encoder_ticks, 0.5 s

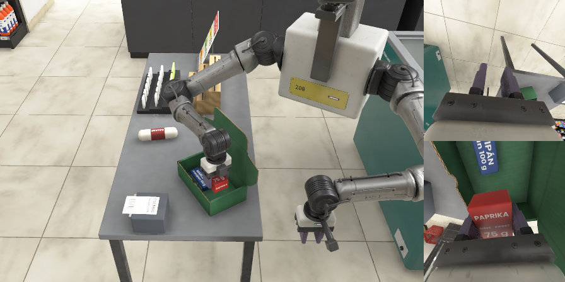R joints 53 45 -68 115 65 -95 0, 446 -204 109, 0 0 -100, -89 46 0, 56. L joints 85 36 -94 92 86 -84 -91, 563 175 189, 0 0 -100, 53 -85 0, 30. Torso joints 370. Base. Camera 1285 287 1108, -65 -39 -65, -52 85 0
2649,2564,1277,3352,2784,963,2053,56,3020,2456,980,3098,3027,1095,1014,30,370,0,0,2048

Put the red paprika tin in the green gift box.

2619,2556,1243,3313,2742,1019,2038,53,3019,2456,980,3098,3027,1095,1014,30,370,0,0,2048
